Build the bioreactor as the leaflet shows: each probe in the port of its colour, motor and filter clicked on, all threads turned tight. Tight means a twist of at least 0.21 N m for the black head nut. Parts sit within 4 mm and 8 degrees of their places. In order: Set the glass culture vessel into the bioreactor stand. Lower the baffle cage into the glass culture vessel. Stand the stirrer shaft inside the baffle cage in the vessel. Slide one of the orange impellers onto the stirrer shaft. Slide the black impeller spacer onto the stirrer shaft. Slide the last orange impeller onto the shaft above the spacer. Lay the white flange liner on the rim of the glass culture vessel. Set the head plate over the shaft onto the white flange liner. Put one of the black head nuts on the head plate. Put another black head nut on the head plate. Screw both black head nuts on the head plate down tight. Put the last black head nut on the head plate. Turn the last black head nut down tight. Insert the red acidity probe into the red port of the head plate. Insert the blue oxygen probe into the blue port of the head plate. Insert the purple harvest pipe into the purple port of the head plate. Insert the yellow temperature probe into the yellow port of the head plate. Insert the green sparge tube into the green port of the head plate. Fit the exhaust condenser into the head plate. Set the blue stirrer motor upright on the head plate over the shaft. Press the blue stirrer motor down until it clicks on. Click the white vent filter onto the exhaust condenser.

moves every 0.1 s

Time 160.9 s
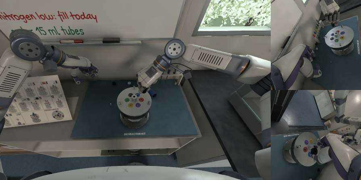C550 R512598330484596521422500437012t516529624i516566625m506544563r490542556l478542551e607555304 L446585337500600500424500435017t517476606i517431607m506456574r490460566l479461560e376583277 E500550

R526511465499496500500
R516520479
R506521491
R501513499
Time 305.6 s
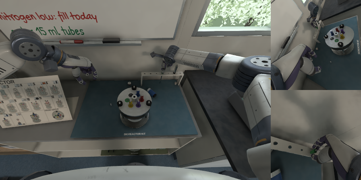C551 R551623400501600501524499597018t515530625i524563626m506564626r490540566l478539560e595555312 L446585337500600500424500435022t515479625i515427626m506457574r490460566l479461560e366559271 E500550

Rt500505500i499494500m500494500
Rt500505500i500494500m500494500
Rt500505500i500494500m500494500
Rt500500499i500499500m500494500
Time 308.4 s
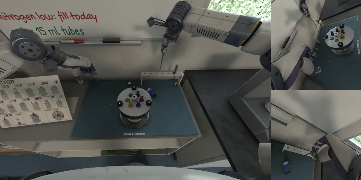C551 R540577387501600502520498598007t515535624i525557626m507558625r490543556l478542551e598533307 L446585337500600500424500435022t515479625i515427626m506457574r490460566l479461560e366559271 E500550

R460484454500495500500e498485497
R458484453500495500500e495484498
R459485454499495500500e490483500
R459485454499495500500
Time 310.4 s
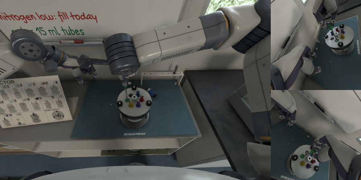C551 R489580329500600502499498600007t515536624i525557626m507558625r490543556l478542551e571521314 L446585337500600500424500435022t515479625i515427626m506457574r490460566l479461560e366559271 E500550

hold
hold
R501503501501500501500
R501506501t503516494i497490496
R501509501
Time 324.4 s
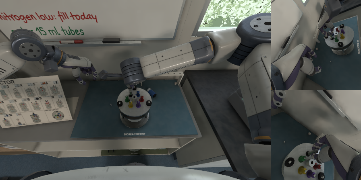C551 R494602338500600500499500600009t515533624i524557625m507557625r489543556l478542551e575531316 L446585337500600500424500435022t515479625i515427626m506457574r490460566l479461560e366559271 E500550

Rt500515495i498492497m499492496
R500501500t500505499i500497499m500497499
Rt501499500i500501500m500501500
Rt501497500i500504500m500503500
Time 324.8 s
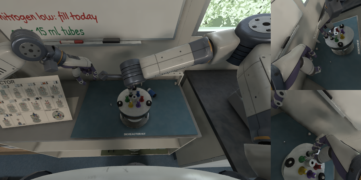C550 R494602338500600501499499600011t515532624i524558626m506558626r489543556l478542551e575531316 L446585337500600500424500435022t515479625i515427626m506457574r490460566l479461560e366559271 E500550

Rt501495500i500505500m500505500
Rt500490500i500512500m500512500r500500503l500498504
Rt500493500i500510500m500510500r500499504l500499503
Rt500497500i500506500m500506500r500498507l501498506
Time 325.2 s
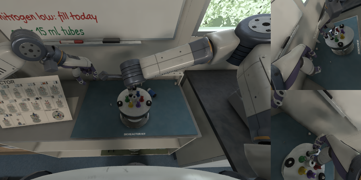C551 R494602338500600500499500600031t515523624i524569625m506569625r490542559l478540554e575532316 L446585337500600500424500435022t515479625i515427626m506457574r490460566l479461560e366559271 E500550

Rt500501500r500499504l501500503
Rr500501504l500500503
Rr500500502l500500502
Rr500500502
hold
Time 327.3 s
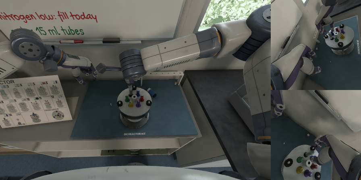C551 R494594338500600500499500600039t514516626i522581628m507559617r490540566l479540559e576527315 L446585337500600500424500435022t515479625i515427626m506457574r490460566l479461560e366559271 E500550

Rt500472497i496524496m499487461
Rt501482497i497515496m500495472
Ri498506498m501498490
Ri497502499m501498494
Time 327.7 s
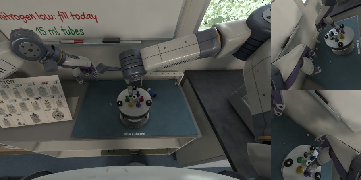C551 R494594338500600500499500600071t515488623i518605624m505545578r490540566l479540559e576527315 L446585337500600500424500435022t515479625i515427626m506457574r490460566l479461560e366559271 E500550

hold
hold
hold
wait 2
R502494502501496498500t500511502i500490502
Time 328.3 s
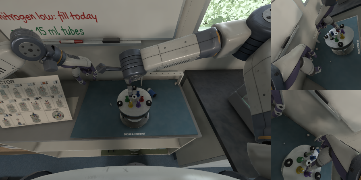C551 R494594338500600500499500600072t515487623i515606624m506543574r490540566l479540559e576527315 L446585337500600500424500435022t515479625i515427626m506457574r490460566l479461560e366559271 E500550

R505489505502491496500t500517502i500482502
R509492507504485493500i500483501
R511501508505482492500t499510500i499488500
R512509508505481491500t499509499i499495500
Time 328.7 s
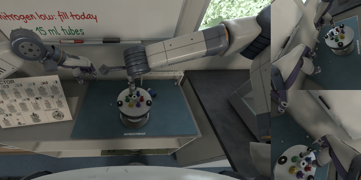C550 R497592340507600505482496598046t515504625i515587625m506543574r490540566l479540559e579525313 L446585337500600500424500435022t515479625i515427626m506457574r490460566l479461560e366559271 E500550

R512510509505481492500t500503499i500495500
R512510509505481491500t500504500e514501496
R512510509505481491500e514499495
R511510508505481491500t500510500i500491500m500500499r500500499l500500499e513499495
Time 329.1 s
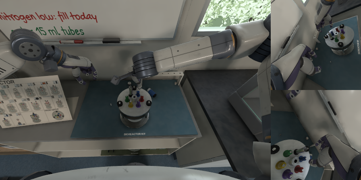C551 R502596344516598515457493590038t515510624i515582625m506543574r490540566l479540559e585526312 L446585337500600500424500435022t515479625i515427626m506457574r490460566l479461560e366559271 E500550

R512510508505480492500t500503500i500496500m500501500r500501500l500499500e515502494
R512509508505480492500t501511499i501489499m500500498r500501498l500500499
R513509509506481492500t500497500i500505500m500500501r500500501l500500501
R512510509506481493500
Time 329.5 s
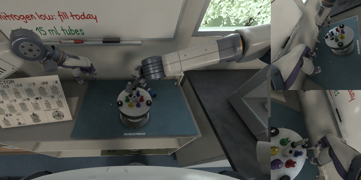C551 R506600348522594527435494575025t515518624i516574625m506543573r490541565l478539559e590526309 L446585337500600500424500435022t515479625i515427626m506457574r490460566l479461560e366559271 E500550

R512510509506481493500
R513510508507481494500
R514511508508480494500e519504491
R514511508508480495500
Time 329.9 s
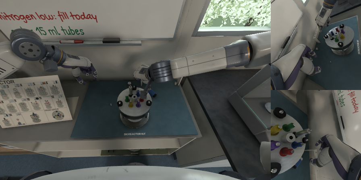C551 R511603352521589541417494556035t515513624i515581625m506543574r490540566l478539560e597529307 L446585337500600500424500435022t515479625i515427626m506457574r490460566l479461560e366559271 E500550

R514510508508480496500
R514510508508481497500
R515511509509481497500
R515511509509481498500
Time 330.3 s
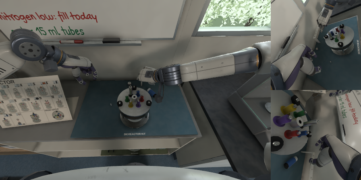C551 R516607355513583555405494532035t515512624i515581625m506543574r490540566l478539560e605532303 L446585337500600500424500435022t515479625i515427626m506457574r490460566l479461560e366559271 E500550

R515511509510480499500
R515510509510480500500
R515511509510481500500
R515510509510481500500
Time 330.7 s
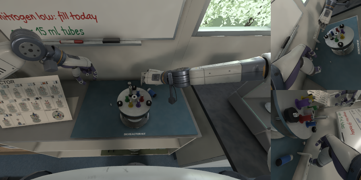C551 R521610359500576565401493508035t515512624i515581625m506543574r490540566l478539560e613537298 L446585337500600500424500435022t515479625i515427626m506457574r490460566l479461560e366559271 E500550

R514511509509481501500
R514510510510481501500
R515511510510481501500
R515511509510481501500
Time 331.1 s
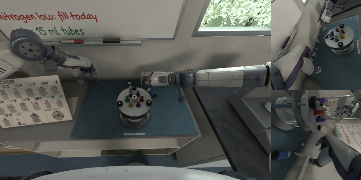C551 R526614363479565573402493479035t515512624i515581625m506543574r490540566l478539560e618543294 L446585337500600500424500435022t515479625i515427626m506457574r490460566l479461560e366559271 E500550

R515511509510481501500
R515513510509481501500
R515516511510480500500
R514522510509481500500
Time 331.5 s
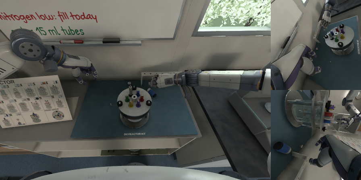C550 R531619367460555573411496454035t515512624i515581625m506543574r490540566l478539560e619550293 L446585337500600500424500435022t515479625i515427626m506457574r490460566l479461560e366559271 E500550

R512528509509483501500
R508534506506489501500
R504537503503494500500
R501538501
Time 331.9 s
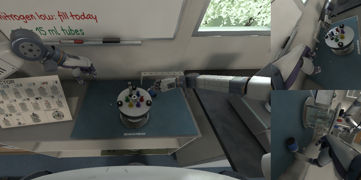C551 R534631369448549570420500440035t515512624i515581625m506543574r490540566l478539560e616561295 L446585337500600500424500435022t515479625i515427626m506457574r490460566l479461560e366559271 E500550

R500538501
R500537500
R500532500
R501521500
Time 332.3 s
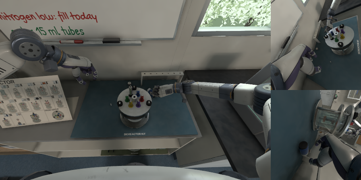C551 R534645369447549569421501439035t515512624i515581625m506543574r490540566l478539560e613570297 L446585337500600500424500435022t515479625i515427626m506457574r490460566l479461560e366559271 E500550

R500509500
hold
hold
hold
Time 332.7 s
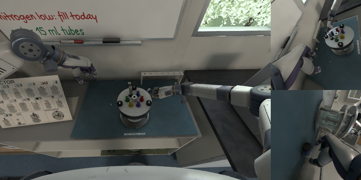C550 R534647369447549570420501439035t515512624i515581625m506543574r490540566l478539560e612572297 L446585337500600500424500435022t515479625i515427626m506457574r490460566l479461560e366559271 E500550

R499508500499501500500
R498516500499502500500
R498521499
R499519500
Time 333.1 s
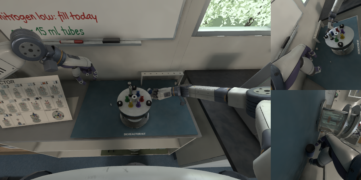C551 R534652369449550570419500441035t515512624i515581625m506543574r490540566l478539560e610575297 L446585337500600500424500435022t515479625i515427626m506457574r490460566l479461560e366559271 E500550

R500513500
hold
hold
Rt500506500i500495500
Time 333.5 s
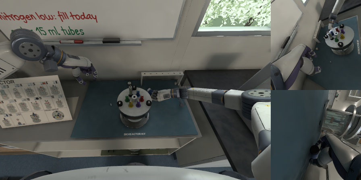C551 R534655369449549570419500441035t515512624i515581625m506543574r490540566l478539560e609578297 L446585337500600500424500435022t515479625i515427626m506457574r490460566l479461560e366559271 E500550

hold
Ri500495500
Rt500504500i500495500
Rt500504500i500495500
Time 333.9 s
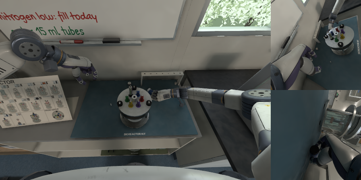C551 R534655369449550570419500441026t515518624i515576625m506543574r490540566l478539560e609578297 L446585337500600500424500435022t515479625i515427626m506457574r490460566l479461560e366559271 E500550

Ri500495500
Rt500504500i500495500
Rt500504500i500495500
Rt500506499i500493499
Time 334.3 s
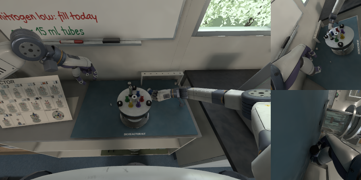C551 R534655369449550570419500441021t515521625i515572626m506543574r490540566l478539560e609578297 L446585337500600500424500435022t515479625i515427626m506457574r490460566l479461560e366559271 E500550

Rt502522494i503478493m500500497r500500497l501500498
Rt504536486i506465485
Rt504540483i506461482m500500497r500500497l501500497
Rt504541483i507460482m500500497r500500497l501500497
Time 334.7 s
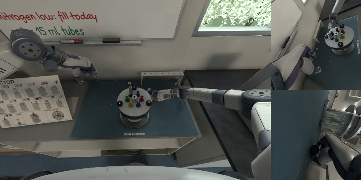C551 R534655369449550570419500441018t516524624i515570625m506543571r490540564l479539557e609578297 L446585337500600500424500435022t515479625i515427626m506457574r490460566l479461560e366559271 E500550

Rm500500497r500500497
Ri506460481m500500497r500500497l501500498
Rm500500497r500500497l500500498
hold
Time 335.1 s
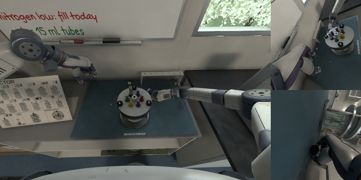C551 R534655369449550570419500441017t515524624i515570625m506544568r490540560l479539554e609578297 L446585337500600500424500435022t515479625i515427626m506457574r490460566l479461560e366559271 E500550

Rm500500497r500501497l500500498
R500497500
R500492500m500500497l500501498
R500482500
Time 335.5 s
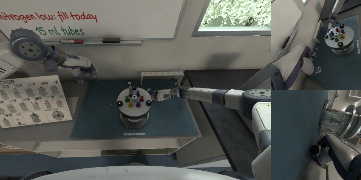C551 R534655369449550570419500441017t515524624i515570625m506544565r490541557l479540552e610577297 L446585337500600500424500435022t515479625i515427626m506457574r490460566l479461560e366559271 E500550

R500470500m500501498r500501499l500501499
R500460500e511471500
R499455500
R498453498498501500500m500501500r499501499l500501499
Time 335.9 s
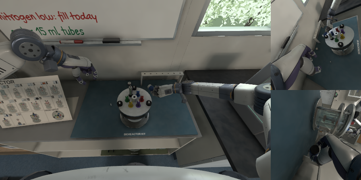C551 R534641369449550570419500441018t515524624i515570625m506545563r490541557l478541551e614567297 L446585337500600500424500435022t515479625i515427626m506457574r490460566l479461560e366559271 E500550

R496453495495503498500
R492455492491505497500
R487459488487508495500
R484465485484510494500
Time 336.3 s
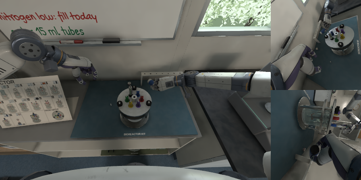C551 R531625366455559567416498446018t515524624i515570625m506545563r490542556l478542551e616552296 L446585337500600500424500435022t515479625i515427626m506457574r490460566l479461560e366559271 E500550

R483469485483511493500
R484472485483511493500
R484474486483510493500
R484473486482510493500
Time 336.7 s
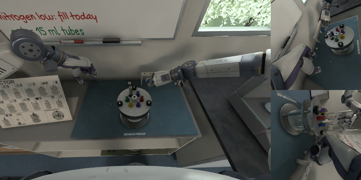C551 R526615360470576558409495460018t515524624i515570625m506545563r490542556l478542551e610532298 L446585337500600500424500435022t515479625i515427626m506457574r490460566l479461560e366559271 E500550

R484473486482511493500
R484473486483511493500e465451500
R484474485483511493500e470460497
R485474486483511494500e475468496
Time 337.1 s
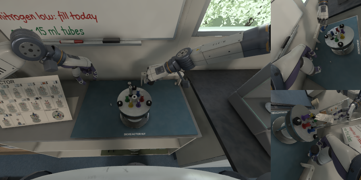C551 R520605354485590541404496474018t515524624i515570625m506545563r490542556l478542551e597513299 L446585337500600500424500435022t515479625i515427626m506457574r490460566l479461560e367559271 E500550

R485474486482511495500e476472496
R484474486481511497500e477475495
R484474486481511498500e479479495
R485474486481511499500e484483495
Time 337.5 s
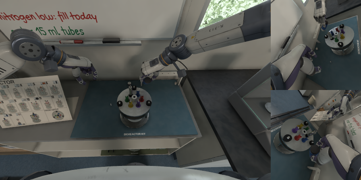C551 R515596348495598520401497489018t515524624i515570625m506545563r490542556l478542551e588503297 L446585337500600500424500435022t515479625i515427626m506457574r490460566l479461560e366559271 E500550

R485474487482510500500e490489496
R486475486481510501500e496495498
R486475487481511502500e501500499
R487475487481511502500e505503500
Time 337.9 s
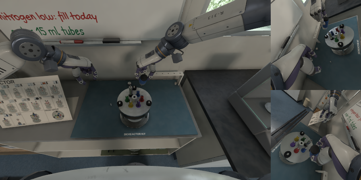C551 R509587342495600496400495504018t515524624i515570625m506545563r490542556l478542551e586500296 L446585337500600500424500435022t515479625i515427626m506457574r490460566l479461560e366559271 E500550

R487476487482511502500e506505501
R487476487482511502500e507506501
R486476486481511502500e507507502
R487479486481511502500e507509504
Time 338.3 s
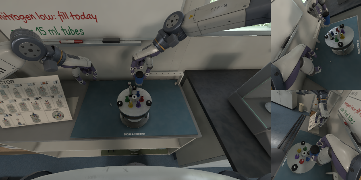C551 R504578336491596473402496519018t515524624i515570625m506545563r490542556l478542551e588502297 L446585337500600500424500435022t515479625i515427626m506457574r490460566l479461560e366559271 E500550

R487483487482511502500e507510505
R489497488484509502500
R492514491488507501500
R495530495492504501500
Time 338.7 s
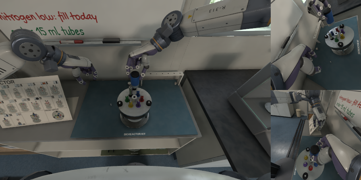C551 R500575331485589456405499531018t514524624i515570625m506545563r490542556l478542551e590506299 L446585337500600500424500435022t515479625i515427626m506457574r490460566l479461560e366559271 E500550

R498536498
R499537500
R500534500
R500526499
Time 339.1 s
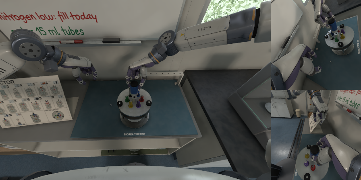C551 R499588330483586452406500533018t514524624i515570625m506545563r490542556l478542551e589513304 L446585337500600500424500435022t515479625i515427626m506457574r490460566l479461560e366559271 E500550

R500513499
hold
R500499500t507540482r500501500
hold
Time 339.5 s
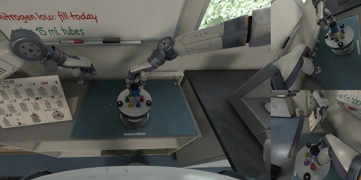C551 R499593330483586453406500533018t514524624i515570625m506545563r490542556l478542551e589515305 L446585337500600500424500435022t515479625i515427626m506457574r490460566l479461560e366559271 E500550

hold
R500502500500500499500
R500505500499500498500
R500507500
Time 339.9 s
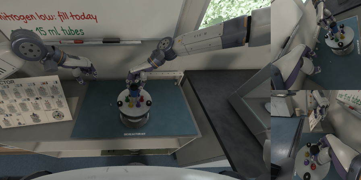C551 R499594330484586452406501533018t516525624i515570625m506545563r490543556l478542551e588515305 L446585337500600500424500435022t515479625i515427626m506457574r490460566l479461560e366559271 E500550

R500508500
R501509500
R501510500
hold
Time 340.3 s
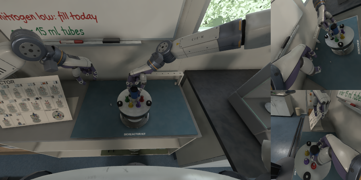C551 R499597330485586452406502533018t516525624i515570625m506545563r490543556l478542551e588517307 L446585337500600500424500435022t515479625i515427626m506457574r490460566l479461560e366559271 E500550

R500503500
hold
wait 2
Rt502521494i503478494
Rt501500500i500499500
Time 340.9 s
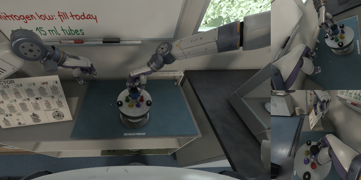C551 R499599330485586452406502533018t516525624i515570625m506545563r490543556l478542551e588518307 L446585337500600500424500435022t515479625i515427626m506457574r490460566l479461560e366559271 E500550

Rt500498500i500502500
Rt500496500i500504500
Rt500489500i500510500m500499503r500499502l500499501
R500500500t500489500i500510500m500499506r500497503l501498505
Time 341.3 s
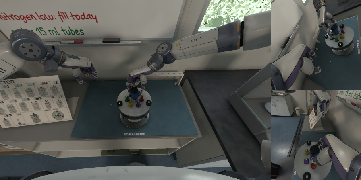C551 R499599330485586452406502533026t515519624i515575626m506545563r490543556l478541551e588518307 L446585337500600500424500435022t515479625i515427626m506457574r490460566l479461560e366559271 E500550

R500501500500500499500t500494500i500504500r500498506l500499504
Rt499500500m500500506r500499504l501498504
Rt500502500m500500505l501499504
Rm500499505r500500502l501499504
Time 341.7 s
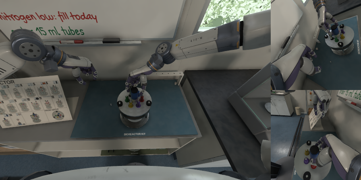C551 R499599330485586452406502533034t515513624i515580626m506544571r490540562l478539556e588517307 L446585337500600500424500435022t515479625i515427626m506457574r490460566l479461560e366559271 E500550

Rr500500502l500501503
Rr500500502l500500502
Rr500500502
R500498500r500500502
R500490500r500500502
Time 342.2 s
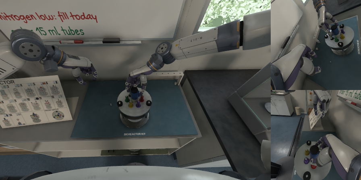C551 R499599330485586452406502533033t515514624i515580626m506543574r490540565l478539560e588517307 L446585337500600500424500435022t515479625i515427626m506457574r490460566l479461560e366559271 E500550

R500482500
R500484499
hold
hold
